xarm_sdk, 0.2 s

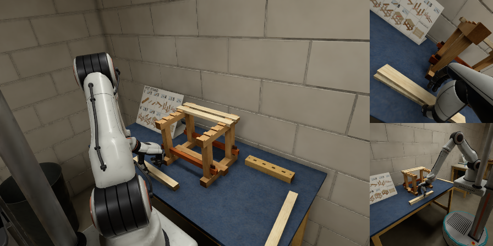R 429 444 53, 0 0 -100, 100 -3 0, 50, tips 21 31 177, 33 102 178, 9 102 178, -14 57 94, -30 55 84. Base. Camera -75 -380 804, 60 64 -47, 69 -72 -10
arm.set_servo_cartesian([429.5, 444.1, 53.2, 179.9, 0.1, 88.0])
arm.set_gripper_position(310)
arm.move_thumb(21.5, 31.1, 176.7)
arm.move_index(33.3, 101.9, 177.7)
arm.move_middle(9.3, 102.4, 177.6)
arm.move_ring(-13.7, 56.9, 93.5)
arm.move_little(-30.0, 55.4, 84.5)
base.move(0.0, 0.0, 0.0)

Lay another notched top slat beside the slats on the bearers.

arm.set_servo_cartesian([429.6, 443.6, 39.3, 179.9, 0.1, 88.0])
arm.set_gripper_position(324)
arm.move_thumb(21.6, 29.8, 176.7)
arm.move_index(33.2, 103.0, 177.7)
arm.move_middle(9.3, 103.4, 177.6)
arm.move_ring(-13.8, 56.8, 93.5)
arm.move_little(-29.7, 55.4, 84.6)
base.move(0.1, 0.0, 0.0)
